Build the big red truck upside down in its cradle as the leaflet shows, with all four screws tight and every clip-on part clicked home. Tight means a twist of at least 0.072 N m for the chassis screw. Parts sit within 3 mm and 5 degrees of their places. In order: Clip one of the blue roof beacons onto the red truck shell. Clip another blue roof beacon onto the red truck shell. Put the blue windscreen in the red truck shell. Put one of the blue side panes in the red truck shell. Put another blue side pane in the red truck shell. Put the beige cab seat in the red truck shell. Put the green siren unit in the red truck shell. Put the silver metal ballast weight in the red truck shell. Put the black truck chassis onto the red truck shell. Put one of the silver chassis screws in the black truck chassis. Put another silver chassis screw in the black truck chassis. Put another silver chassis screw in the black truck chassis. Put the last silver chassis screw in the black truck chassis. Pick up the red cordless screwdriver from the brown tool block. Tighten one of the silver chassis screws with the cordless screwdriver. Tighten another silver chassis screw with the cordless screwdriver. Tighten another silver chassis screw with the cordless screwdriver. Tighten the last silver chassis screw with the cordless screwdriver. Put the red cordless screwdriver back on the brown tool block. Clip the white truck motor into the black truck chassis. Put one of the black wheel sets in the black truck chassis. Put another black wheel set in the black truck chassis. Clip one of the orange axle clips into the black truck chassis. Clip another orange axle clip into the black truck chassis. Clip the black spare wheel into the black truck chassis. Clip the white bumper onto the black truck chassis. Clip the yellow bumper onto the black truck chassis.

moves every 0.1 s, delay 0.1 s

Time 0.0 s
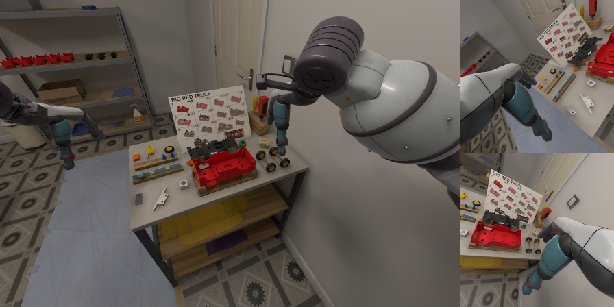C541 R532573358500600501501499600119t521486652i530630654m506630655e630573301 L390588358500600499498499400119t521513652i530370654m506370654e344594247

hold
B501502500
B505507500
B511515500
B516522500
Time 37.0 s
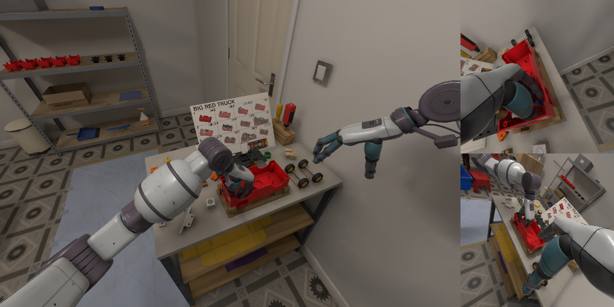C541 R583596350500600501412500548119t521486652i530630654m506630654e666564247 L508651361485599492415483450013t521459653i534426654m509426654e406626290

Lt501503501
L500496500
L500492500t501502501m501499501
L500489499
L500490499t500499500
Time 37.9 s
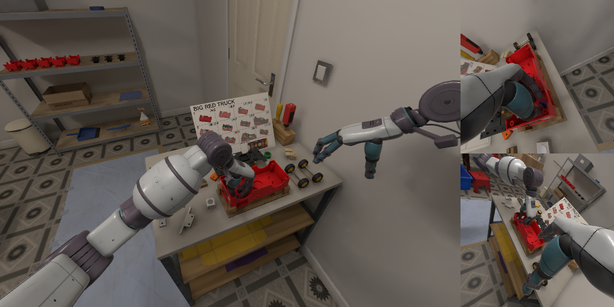C541 R583596350500600501412500548119t521486652i530630654m506630654e666564247 L507645361485599492415483451013t522459653i534426654m509425654e406624292

hold
hold
hold
Lt499498500i500502500m500503500
Lt499497500i500504500m500504500
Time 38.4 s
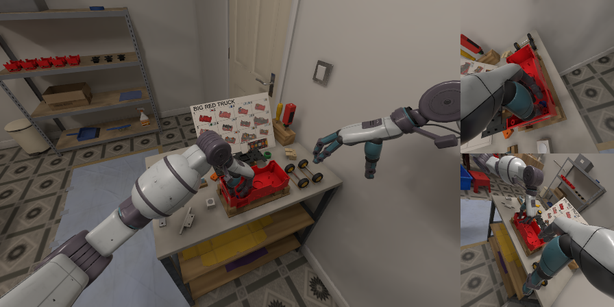C541 R583596350500600501412500548119t521486652i530630654m506630654e666564247 L507645361485599492415483451012t522459653i534426654m509426654e406624292

Lm500504500
Lt500497500i500504500m500505500
Lt500497500i500504500m500504500
Lt500497500i500504500m500505500
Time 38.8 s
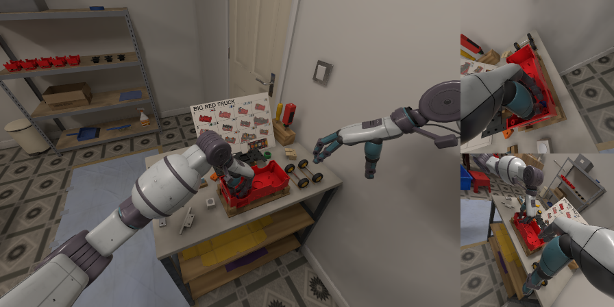C541 R583596350500600501412500548119t521486652i530630654m506630654e666564247 L507645361485599492415483451003t521455653i534431654m509432654e406624292

Lt500497500i500504500m500504500
L500502500t500497500i500504500
L500505500t500497500
L500507500t500497500
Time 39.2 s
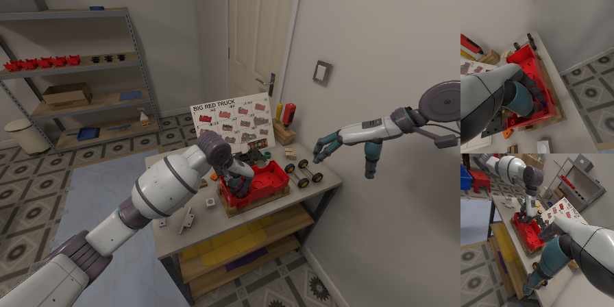C541 R583596350500600501412500548119t521486652i530630654m506630654e666564247 L507646361485599492415483451000t521452653i534435655m509436654e406624292

L500508500t500500501
L500508500t500497499i499502499m500502499
L500507500t501494498i499504499m500504499
L499507500t501495498i499503499
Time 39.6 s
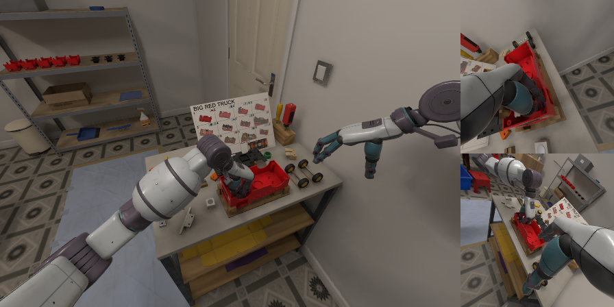C541 R583596350500600501412500548119t521486652i530630654m506630654e666564247 L507648361485599492415483451000t521451653i533437654m509436654e406625291

L499508500
hold
hold
hold
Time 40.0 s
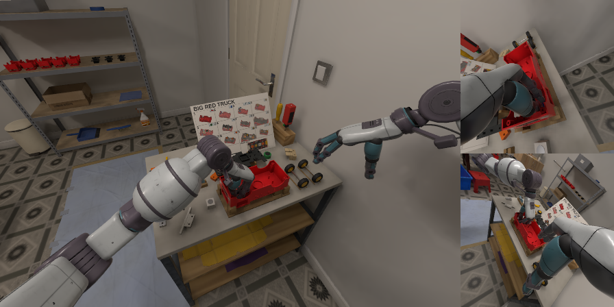C541 R583596350500600501412500548119t521486652i530630654m506630654e666564247 L507649361485599492415483451000t521452653i533438654m509438654e406625291

hold
L499494500
L499486500
L500474500m500501499
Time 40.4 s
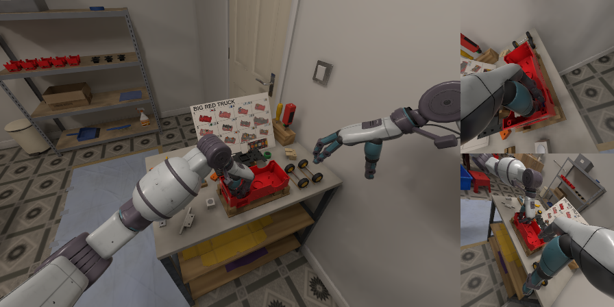C541 R583596349500600500412500548119t521486652i530630654m506630654e666564247 L507646361485599492415483451000t522451653i533437654m509438654e406624291

L500466499t500494498
L500460500t501493498m500502498
L501462500t501492498i499503499
L501468500
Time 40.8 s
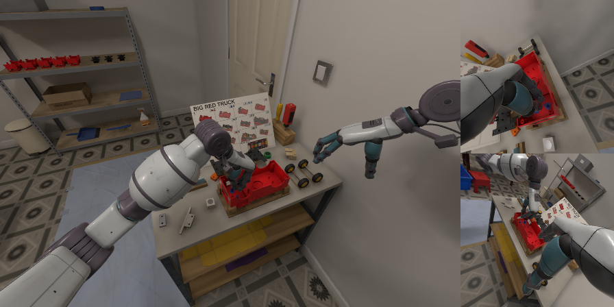C541 R583596350500600501412500548119t521486652i530630654m506630654e666564247 L507631361485599492415483451000t522450653i533437654m509437653e407620297

L500476500m499503499
L500486501t500496498i500502499m499502499
Lt500499500i500501500m499500500
hold
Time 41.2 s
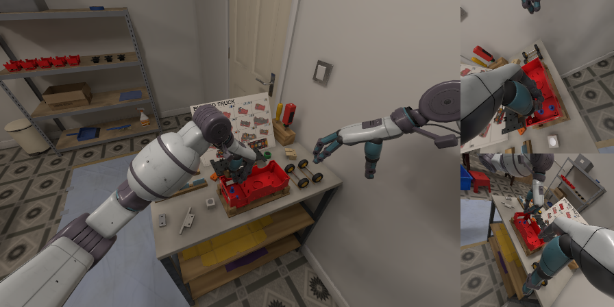C541 R583596350500600501412500548119t521486652i530630654m506630654e666564247 L507624361485599492415483451000t521450653i534437654m508437654e408617300

hold
Li500500499
Lt500505501i501491502m500504497
Lt500521504i501472505m499513482
Lt499537504i496456504m499515460
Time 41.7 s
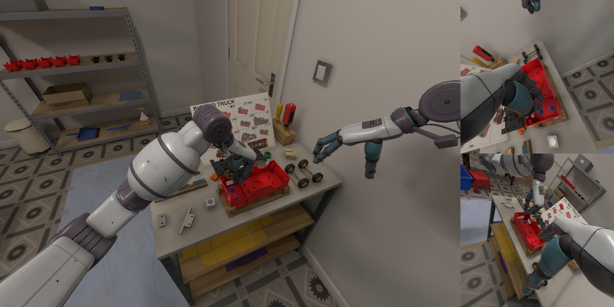C541 R583596350500600501412500548119t521486652i530630654m506630654e666564247 L507624361485599492415483451001t521456655i535426657m508442649e408617300

Lt500546500i489447497m500508451
Lt501542496i491464495m501498462
Lt501530494i493478494
Lt500517496i495491497
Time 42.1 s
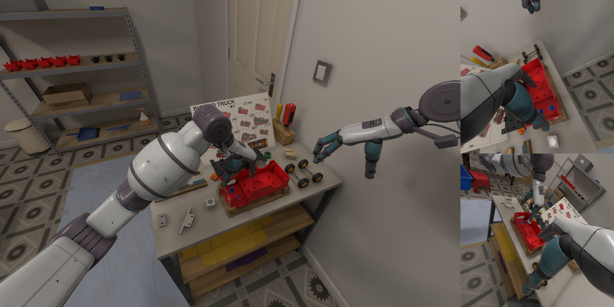C541 R583596350500600501412500548119t521486652i530630654m506630654e666564247 L507624361485599492415483451074t522507654i525375655m508448597e408617300

Li497495498m501498496
Lm500498496
Lm500498497
hold
